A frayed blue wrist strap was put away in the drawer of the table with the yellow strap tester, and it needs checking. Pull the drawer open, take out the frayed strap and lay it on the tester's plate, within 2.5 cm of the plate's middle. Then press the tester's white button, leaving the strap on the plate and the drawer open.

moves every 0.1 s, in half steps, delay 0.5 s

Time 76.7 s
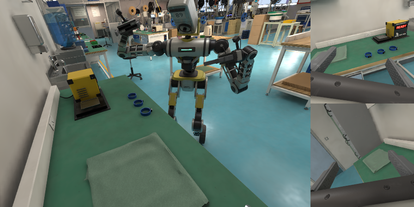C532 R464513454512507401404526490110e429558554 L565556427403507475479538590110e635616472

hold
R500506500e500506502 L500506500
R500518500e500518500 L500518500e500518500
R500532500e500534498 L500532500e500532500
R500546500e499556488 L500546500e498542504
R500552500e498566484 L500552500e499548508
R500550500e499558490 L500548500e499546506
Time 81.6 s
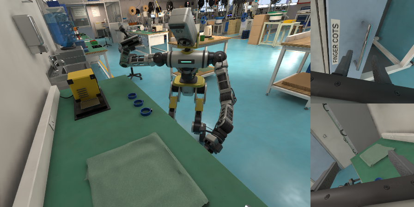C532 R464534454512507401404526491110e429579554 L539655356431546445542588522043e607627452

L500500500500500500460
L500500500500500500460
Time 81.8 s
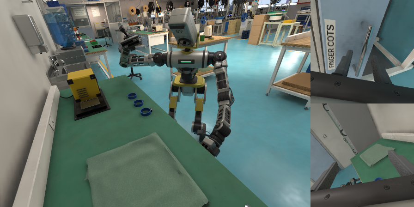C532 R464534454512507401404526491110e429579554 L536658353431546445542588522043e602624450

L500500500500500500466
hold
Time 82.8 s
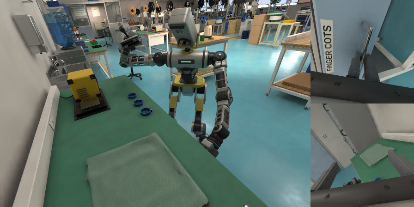C532 R464534454512507401404526490110e429579554 L535658353431546444542588522011e602624450

L592500548
L594502548
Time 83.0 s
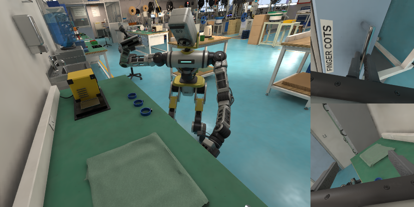C532 R464534454512507401404526490110e429579555 L540658355431546444542588522011e608628453

L594502548e573508554
L594502548e569504557
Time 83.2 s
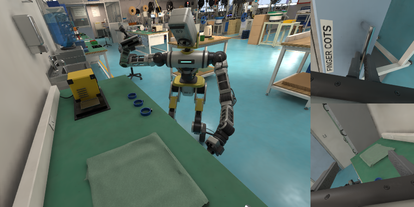C532 R464534454512507401404526490110e429579554 L548658359431546444542588522011e617633458

L594502548e569496555
L594502548e567490555
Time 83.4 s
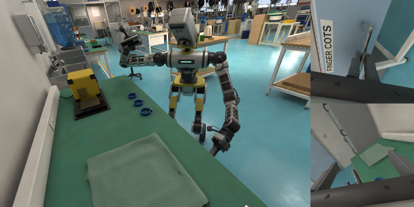C532 R464534454512507401404526490110e429579554 L558658365431546444541588522011e626635464

L594502548e561486556
L594502548e557484556
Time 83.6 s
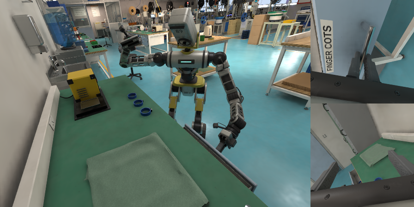C532 R464534454512507401404526490110e429579554 L568658370431546444541589521011e634636470

L594502548e551482557
L594502548e544480555
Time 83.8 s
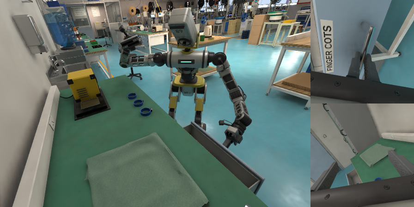C532 R464534454512507401404526490110e429579554 L579658375431546444541589521011e642636476

L586502545e536482550
L575502538e527484543
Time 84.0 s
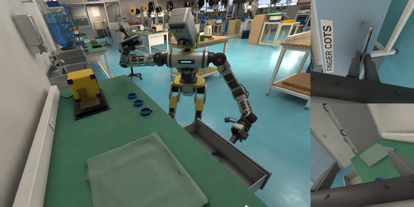C532 R464534454512507401404526490110e429579554 L589658381431545444541589521011e648635482

L558502530e518488532
L543502521
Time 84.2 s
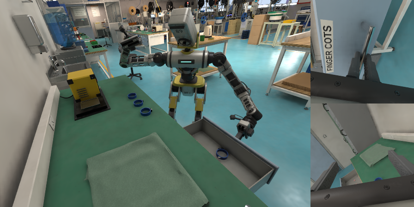C532 R464534454512507401404526490110e429579554 L599658386431545444541589521011e654633489

L523502511
hold
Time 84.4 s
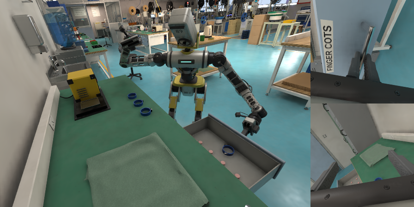C532 R464534454512507401404526490110e429579554 L609658391430545444541589521011e658631495

hold
hold
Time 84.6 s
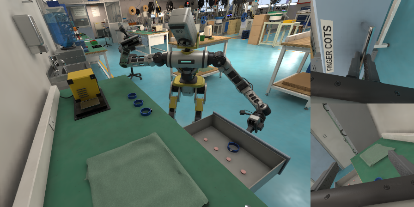C532 R464534454512507401404526490110e429579554 L617658395430545444541589521011e660630498

L502502500502500498531
hold
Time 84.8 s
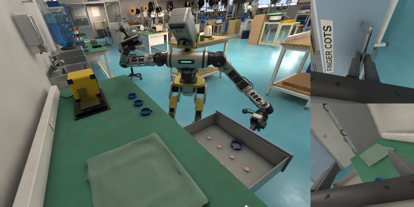C532 R464534454512507401404526490110e429579554 L620658397430545444541589521011e660629500

hold
L498498500500500500500
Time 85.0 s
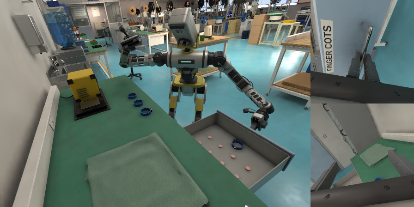C532 R464534454512507401404526490110e429579554 L621658397430546444541589521011e660629500

L507492507
L524482519
L531464523500494504500
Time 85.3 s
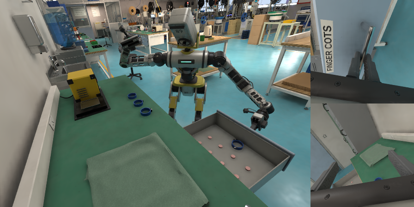C532 R464534454512507401404526490110e429579554 L621658397431546445542588522026e661629500

L524444517505482509500
L511434507508474515500
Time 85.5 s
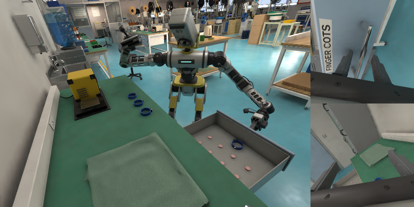C532 R464534454512507401404526490110e429579554 L621658397431547445542588522042e661629500

L497434494508470517500
L491436489508470517500
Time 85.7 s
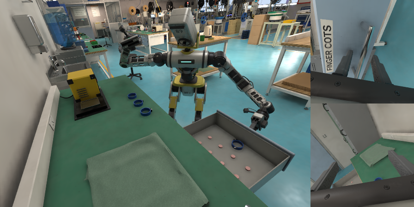C532 R464534454512507401404526490110e429579554 L622657398431546445542588522042e662628502

L488436487508470517500
L488438487510468519497
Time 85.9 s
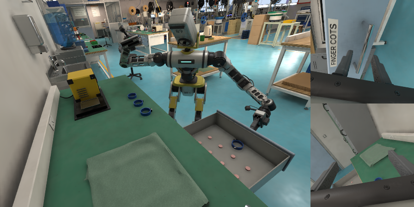C532 R464534454512507401404526491110e429579554 L626652401432545442539589524042e664626506

L488438487510468519500e508490495
L490438487508468519500
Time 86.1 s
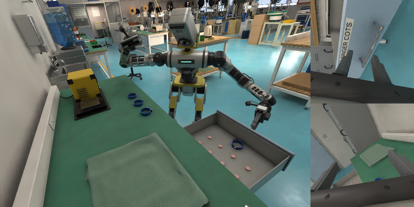C532 R464534454512507401404526490110e429579554 L626645401436543437530590531042e666624508

L490438487508468519500
L489442489510470519496
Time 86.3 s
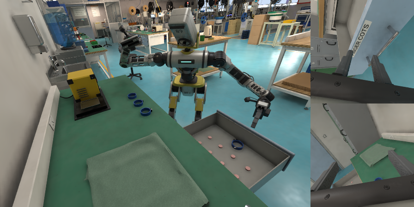C532 R464534454512507401404526490110e429579554 L625638400441542431521591537042e667622509

L489446489510470519500
L487454489510468519497
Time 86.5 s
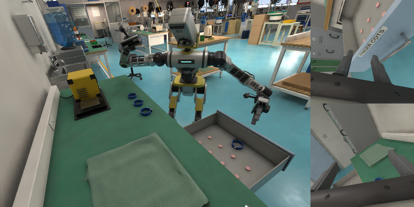C532 R464534454512507401404526491110e429579554 L624631398447541426510590542039e669620509

L485462490508468519500
L485470490508468519500
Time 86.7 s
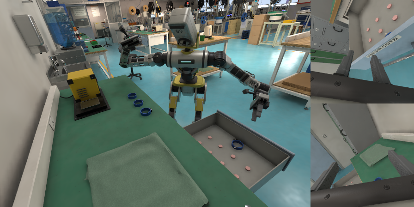C532 R464534454512507401404526491110e429579554 L623624397454540421498589546039e668621507

L485476490508468519500
L481484490508468519500
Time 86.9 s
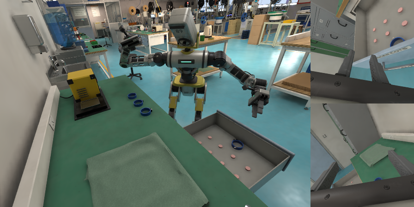C532 R464534454512507401404526491110e429579554 L622618396460540417487587548035e667622503

L479492490508470519500
L477502491508470519500
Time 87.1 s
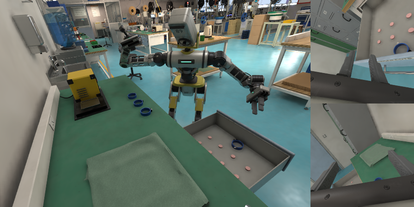C532 R464534454512507401404526491110e429579554 L620613395468540414475584549032e665624498

L475510493508470521500
L475516493508472519500
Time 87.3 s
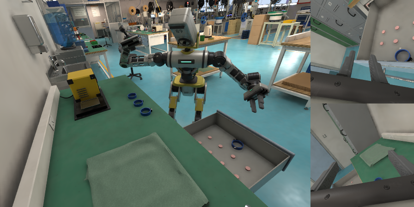C532 R464534454512507401404526491110e429579554 L618609394476541412463580548032e662626493

L473520493508474517500e507474459
L471522493508476517500e567408452
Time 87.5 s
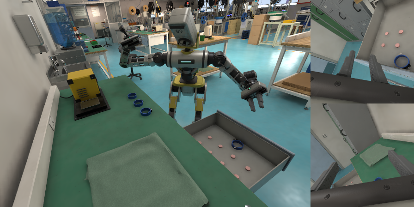C532 R464534454512507401404526491110e429579554 L616608392483542411452575545032e659628487

L475528495508478517500e573380450
L477534495508478517500e547394450
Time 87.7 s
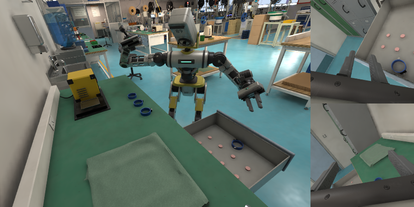C532 R464534454512507401404526491110e429579554 L613609391491544411441570541032e654630482

L479540496506478515500e517416450
L477542496506478515500e501436452
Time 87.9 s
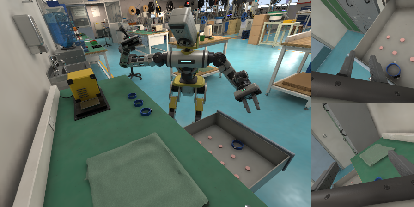C532 R464534454512507401404526491110e429579554 L610610391496547412432564536032e653628478

L477542496508480515500e485456455
L473548497508478517500e473478457
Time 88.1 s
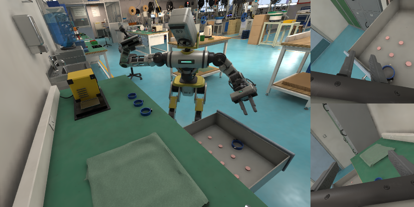C532 R464534455512507401404526491110e429579554 L607613390502549413425559531032e662615472

L465556496508474519500e459498454
L463556494508472521500e451514459
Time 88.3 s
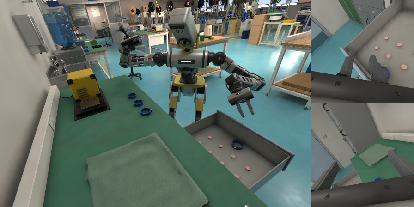C532 R464534454512507401404526491110e429579554 L605617389507551414419553525032e664606466

L465554496508472521500e450526469
L472548497510470521500e451530475
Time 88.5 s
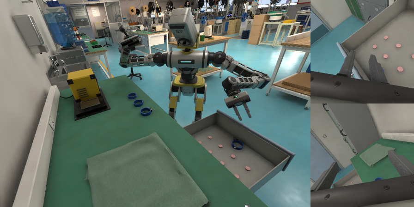C532 R464534454512507401404526491110e429579554 L603621389511553416414548519032e662601461

L476542499510470521500e459516476
L482530500510472521500e469496477
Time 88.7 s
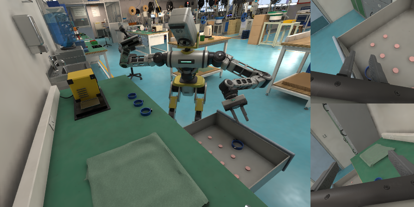C532 R464534454512507401404526491110e429579554 L599627388515556419410542512032e658601456

L490520501510472519500e477484478
L496510502510470519500e482486482
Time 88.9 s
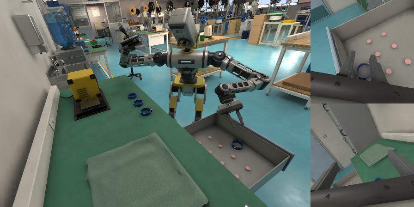C532 R464534454512507401404526491110e429579554 L595633388519560422406534503032e652604452

L502502502512470521500e488482485
L506494503512472521500
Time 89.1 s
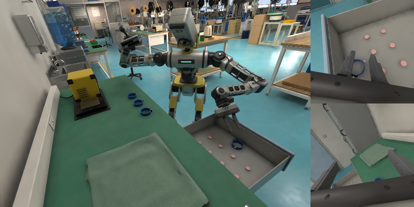C532 R464534454512507401404526491110e429579554 L592638387523565427404526493032e647606450

L511488505512472519500e499486494
L513490505514472519500
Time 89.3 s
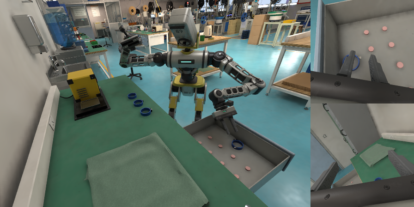C532 R464534454512507401404526491110e429579554 L591641387525569432403519483032e644604447

L514492502514472519500
L512510501510478515500
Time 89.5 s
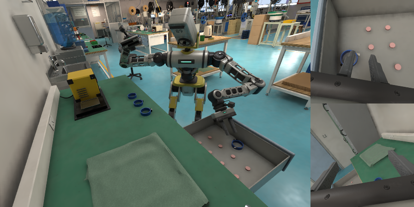C532 R464534454512507401404526491110e429579554 L591642388528574438405513473032e643602446

L511534495505488508500
L509536491
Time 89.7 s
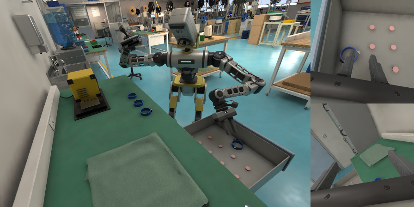C532 R464534454512507401404526491110e429579554 L592641388528579445407507463032e643601445

L504518496
hold
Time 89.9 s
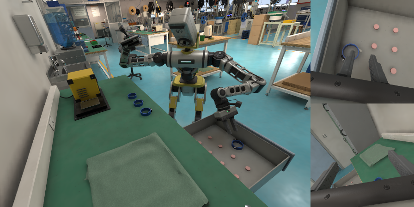C532 R464534454512507401404526491110e429579554 L593640388528584453412503453032e643600445

hold
L500502500
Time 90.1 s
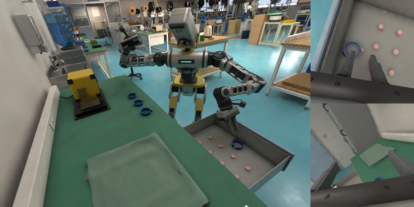C532 R464534454512507401404526490110e429579554 L594642388527586458415500447032e643601445

L502510496500494500500
L503522492500488500500
